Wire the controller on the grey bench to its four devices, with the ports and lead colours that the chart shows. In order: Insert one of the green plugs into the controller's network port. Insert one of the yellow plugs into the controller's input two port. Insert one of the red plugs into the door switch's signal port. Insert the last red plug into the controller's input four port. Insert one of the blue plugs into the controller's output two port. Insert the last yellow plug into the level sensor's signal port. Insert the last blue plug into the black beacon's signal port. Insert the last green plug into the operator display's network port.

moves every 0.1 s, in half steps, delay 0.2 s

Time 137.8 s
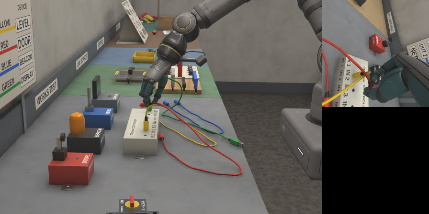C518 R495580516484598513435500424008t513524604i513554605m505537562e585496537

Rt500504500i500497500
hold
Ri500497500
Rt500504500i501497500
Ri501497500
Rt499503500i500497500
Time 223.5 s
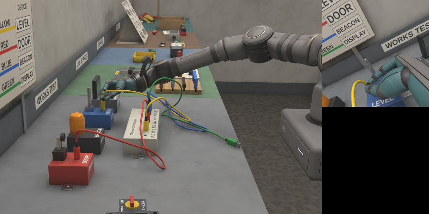C518 R459587551460531414411509544000t512530605i515544605m506538553e571547555

R494502507
R495502505m500500502
hold
hold
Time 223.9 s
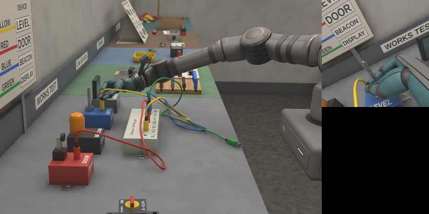C518 R458587552460531414411509544000t513530605i514544605m506537554e570548554

hold
hold
R500506502
R499510504
R499514504
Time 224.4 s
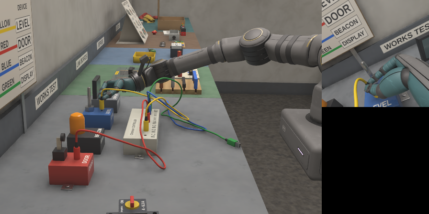C518 R458587552460531414411509544000t513530605i514544605m506538555e570549553

R500514502i501495498
Rt500506498
R498506500t500507497i501494497m500500499
Rt500505498i501496498
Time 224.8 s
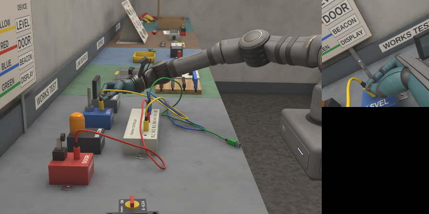C518 R458589553460531414411509544000t514533604i515541605m506538555e569550553

Rt500502499i500498499
Ri500498500m500500501
Rm500499502
R500498500i500499500
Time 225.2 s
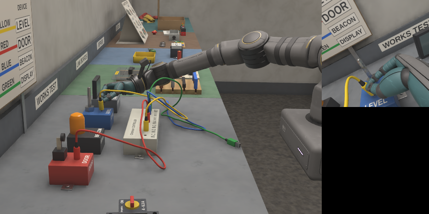C518 R458590553460531414411509544000t514532604i515542604m506538554e569551553

R501498502502500499500t499498500i499504500m500499504
R502494500507500498500t499494500i498510500m500500505
R502490499512500495500t500493500i499511500m500500505
R501486494518498494500t500493501m500500502
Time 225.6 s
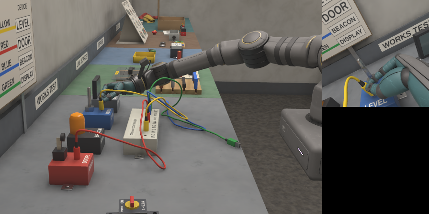C518 R458590553460532414411509544000t513531604i514544605m506536558e569550553

R502484492520498495500m499500502
R502486492517498496500t500498500
R500490492513500497500m500500501
R498496491t500501500
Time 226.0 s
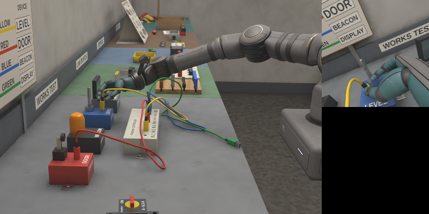C518 R459588552462541417411507544008t513524605i513553605m505536562e570544554

R495498488
R493500486
R493498486
R495498488
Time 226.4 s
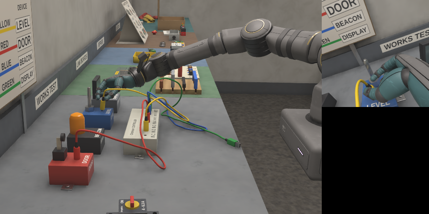C518 R458587551462545419411506545008t513524604i513553605m505536562e570542554

hold
hold
hold
R500500500
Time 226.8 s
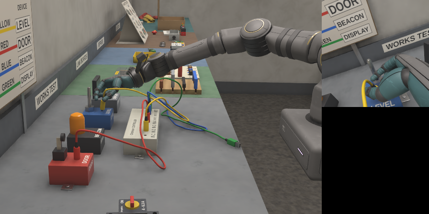C518 R457587549462545419411506545007t513525604i513554605m505536562e570542553

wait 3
R505500503
R509500504
R513498507
R513498507
R509498504
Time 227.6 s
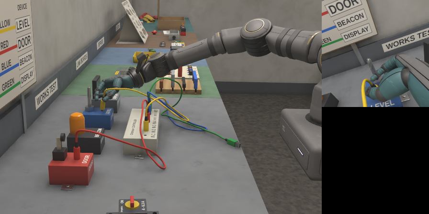C518 R458587549462545419411506545007t513525604i513554605m505536562e571542554

hold
hold
hold
Rt500503500i500499500
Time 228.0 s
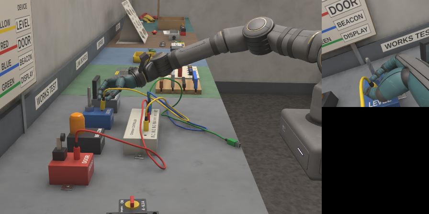C518 R460587550462545419411506545007t513525604i513553605m506536562e572541555

R500498502t500505500i500496500
hold
Rt500505500i500496500
Rt500504500i501496500
Ri501496500
Rt500502499i500498499
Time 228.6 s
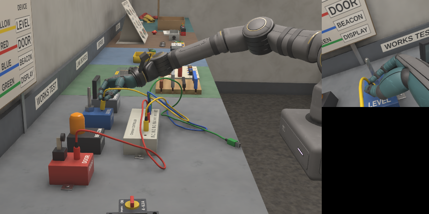C518 R460587550462545419411506545000t513530605i513550605m505536562e572541555

Rt500505498i500496498m500500498
Rt500506498i500495498m500500497
R498500500t501506498i501495498
Rt501506498i501494498m500500497
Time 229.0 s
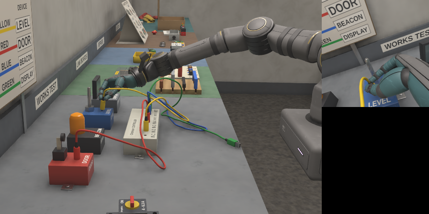C518 R460587551462545419411506545000t513531604i513548605m506537561e572541555

R496500501t501507498m500500497
R495500503
R495500503i501494498m500500497
R495502503
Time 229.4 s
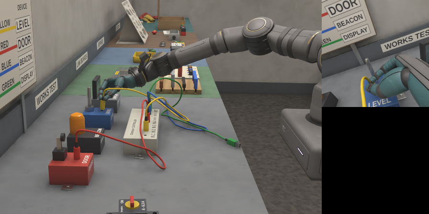C518 R459587551462545419411506545000t513532604i514548605m506537558e571541554

R496504501t500507498i501493498m500500497
R496504501
Rt500508497
Rt500509497i501492497m500501499
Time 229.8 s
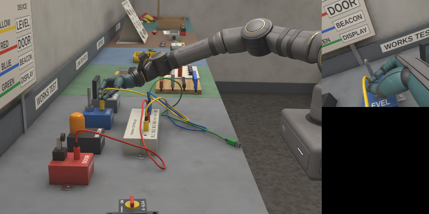C518 R459587551462545419411506545000t513532604i514548605m506537555e570542554

Rt500511496i501491496m500501499
hold
hold
R500506500i502490496
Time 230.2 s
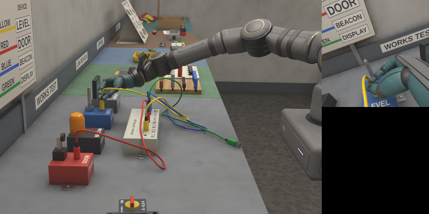C518 R458587551462545419411506545000t514532604i514547605m506538553e570542554

R500510500
R500514500
R498516500
R498516500
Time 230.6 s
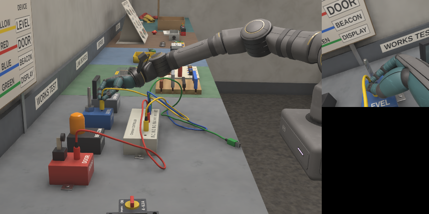C518 R459588551462545419411506545000t514532604i514547604m506538553e570543554

R499518498
R500518498
R500516498
hold
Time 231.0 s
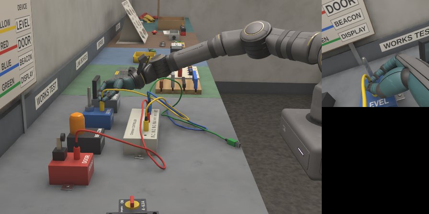C518 R458589551462544419411506545000t515532604i514547604m506538553e570544553

R500514498
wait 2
R499506498
R499500498
R499496498
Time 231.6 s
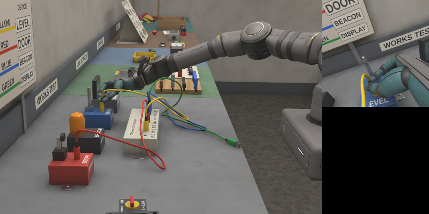C518 R459590551462544419411506545000t515532604i515547604m506538553e570544553

R500492498
hold
hold
hold
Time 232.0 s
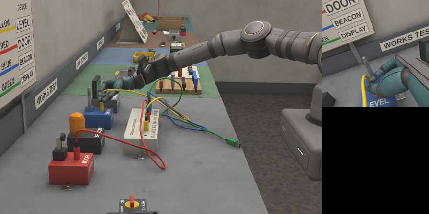C518 R459589551462545419411506545000t514532604i514547604m506538553e570543554

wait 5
R500494500
R500490500
hold
R501492502
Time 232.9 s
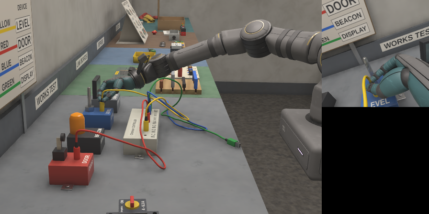C518 R458588551462545419411506545000t512533604i514547604m506538553e570543554

hold
hold
hold
Rt503508497i501492497
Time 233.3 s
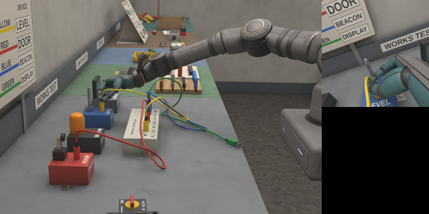C518 R458588551463545419411506545000t511533604i514547604m506538553e570542554

Rt503501499i500499499m500499504
Rt502493501i499507501m500498505
Rt502490501i499509501m500499505
Rt501490501i499509501
Rt500494500i499504500m500500502
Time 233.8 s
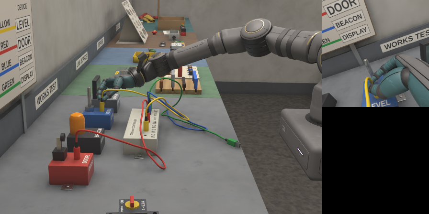C518 R459587551462545419411506545001t512530604i514550605m506536557e570542554

Rt500498500m500500502
hold
Rm499500502
hold
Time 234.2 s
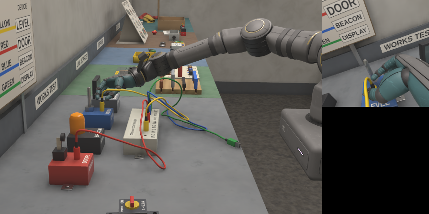C518 R459587551462545419411506545011t513522605i512556605m505536561e570542554

Rm500500502
hold
R502494507m500501501
R508484518
R515466532
R519448540
R516438535
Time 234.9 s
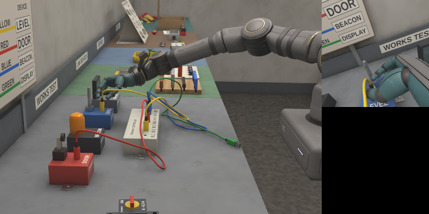C518 R460585554462545419411506545011t513522605i512556605m505537562e571541554

R511442523
R505458512
R501476502
R500490500
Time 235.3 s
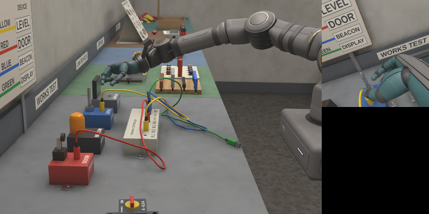C518 R462576558462545419411506545011t513522605i512556605m505537562e573536555

hold
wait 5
R500502498
hold
hold
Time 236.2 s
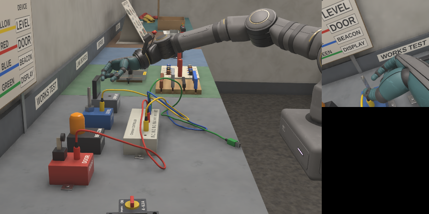C518 R462575558462545419411506545011t513522605i512556605m505537562e573535555

hold
R505476505t500502500i500498500
R511454513505498497500t500504499
R528440530521494491500t500501500i500499500
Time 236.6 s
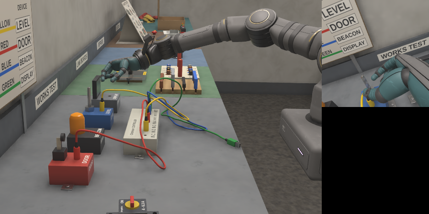C518 R462575558462545419411506545011t513523605i513556605m505537562e573535555

R545442542541488483500t500503499i501498499
R557452553557484479500t500507498i501493498m500500498
R562464559563482477500t500501500i500499500m500499500
R562476559565482477500t500504499i500496499m500500499
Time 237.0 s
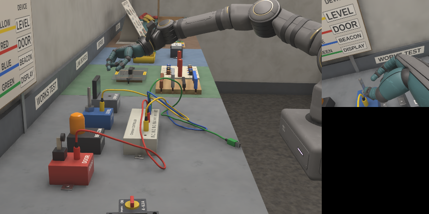C518 R469566565470561427409505541005t513527604i513553604m505537562e575525553

R560484556565482477500t499495501i499504501m500500501
R559490554567482479500t500496501
R559494552569480480500
R557496551568480482500
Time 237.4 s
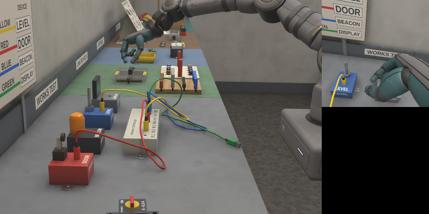C518 R479563575486587453406503533006t512526604i513553605m505536562e578516550

R558500549568480484500
R558506549567480486500
R560514550569480488500
R560526550569480488500
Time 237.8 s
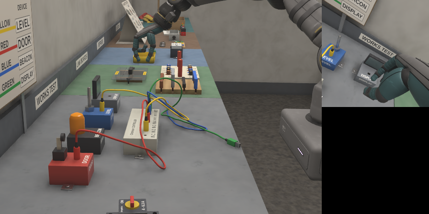C518 R490564585499599490403501523009t513524604i513555605m505537562e582506545

R556540547568480490500
R550558541566482492500
R540572530561482495500
R527572517542486496500
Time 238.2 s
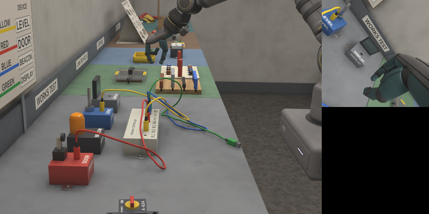C518 R499570594504596529401500512009t513524604i513555605m505537562e587499540

R515562508523492498500
R505540503
hold
hold
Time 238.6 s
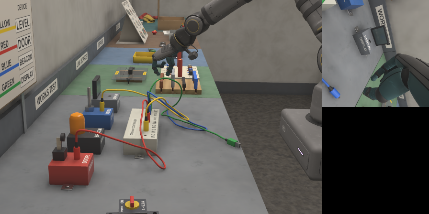C518 R503580597503588547400500506009t513524604i513555605m505537562e584498538

hold
hold
R504522501500498502500
R507548504499496504500
R517584508498492508500
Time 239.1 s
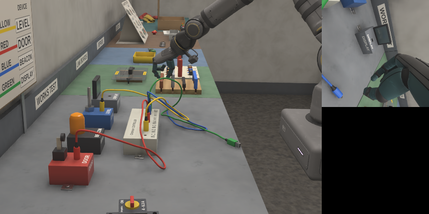C518 R503582597503588547400500506009t513524604i513555605m505537562e583499538

R520604511500490508500
R518602509500492508500
R513584505500494506500
R507562504
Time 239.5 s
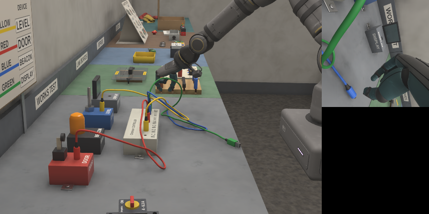C518 R506597599497588547400496501009t513524604i513555605m505537562e583505545

R503546505500498502500
R501528504
R500514502
hold
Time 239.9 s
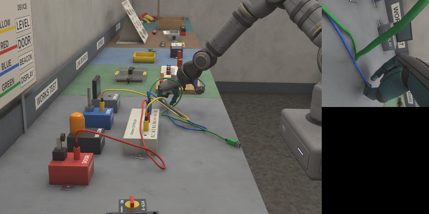C518 R507606600495588547400494499009t513524604i513555605m505537562e582510549

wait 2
R500504500t501504500i500497500
hold
Rt501504500i500496500
Rt501504500i500496500
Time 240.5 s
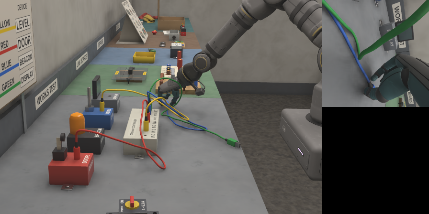C518 R507606600495588547400494499006t511526604i513553605m505537562e582510549

Rt501504500i500496500
Rt502505500i501496500
Rt502505500i501496500
Rt502502500i500499500
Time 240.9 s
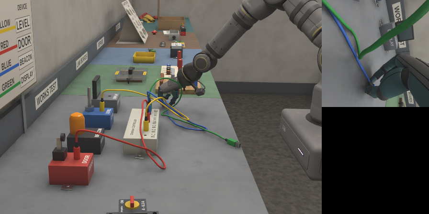C518 R507606600495588547400494499001t511529605i513549605m505537562e582511549

Rt502504499i500496499
Rt503508497i501493497m500500498
Rt503511496i502490496m500500497
hold
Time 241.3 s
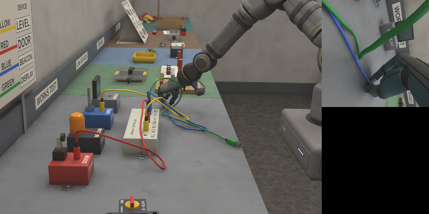C518 R507606600495588547400494499000t511531604i513547605m505537562e582511549

Rt503511497m500500497
Ri501491497
Rt502510497m500500497
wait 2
R494478499m500500498
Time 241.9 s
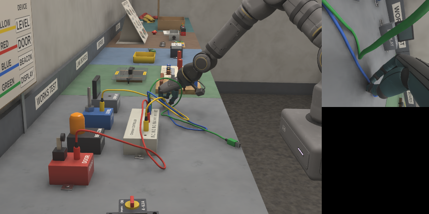C518 R507606600495588547400494499000t511532604i514547605m505537557e582511549

R488448497498502501500
R472408487492512517500t502508497i501492497m500500498
R457382475482522533500t502505498i501495498m500501498
R436380457474530547500t502504499i501496499m500501499
